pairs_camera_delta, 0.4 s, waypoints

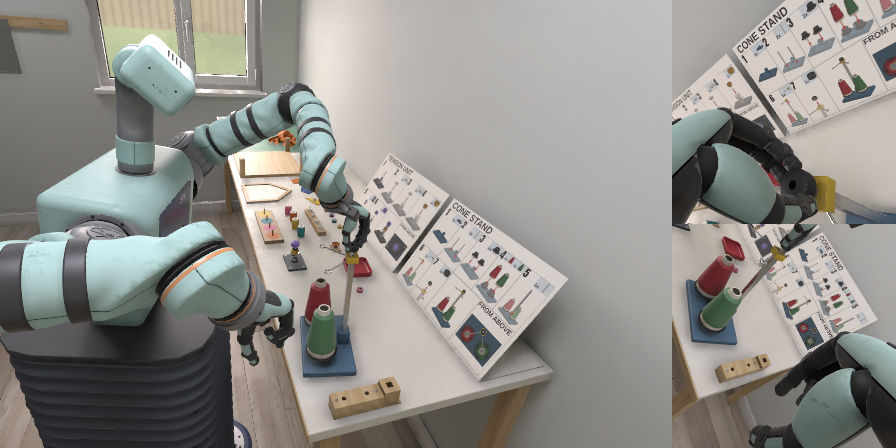R -90 165 519, -8 88 46, 67 -29 68, 18, tips 13 18 104, 13 61 105, 5 37 62. L 37 42 828, -8 89 46, -66 30 -69, 20, tips 14 -22 105, 20 -54 105, 6 -55 105. Base. Camera 701, 8 -89 -46

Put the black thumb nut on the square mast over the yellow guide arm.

R: position x=+0 y=+0 z=+0 grip=+1 thumb thumb_x=+0 thumb_y=+1 thumb_z=+0 index index_x=+0 index_y=+0 index_z=+0 middle middle_x=+0 middle_y=+0 middle_z=+0 | L: position x=-1 y=+8 z=+4 grip=-15 thumb thumb_x=+1 thumb_y=-11 thumb_z=-2 index index_x=-1 index_y=+5 index_z=-1 middle middle_x=+0 middle_y=+5 middle_z=-2 | base forward=+0 left=+0 turn_left=+0.0
